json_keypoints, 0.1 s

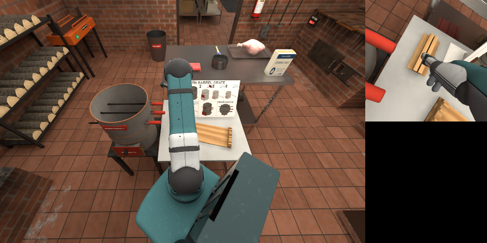R 448 -390 909, -22 56 -80, 29 -75 -60, 0, tips 64 95 80, 23 80 105, 5 84 111. Base. Head -53 52. Camera -15 113 1630, 37 -48 -79, -79 -61 0
{"arm": {"points": [474.2, -457.5, 1005.3, 445.3, -382.7, 915.4, 451.1, -397.6, 903.4], "thumb": [64.4, 95.2, 79.9], "index": [23.4, 80.3, 105.0], "middle": [4.5, 84.0, 111.2]}, "base": [0.0, 0.0, 0.000], "head": [-0.918, 0.916]}

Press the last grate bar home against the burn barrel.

{"done": true}
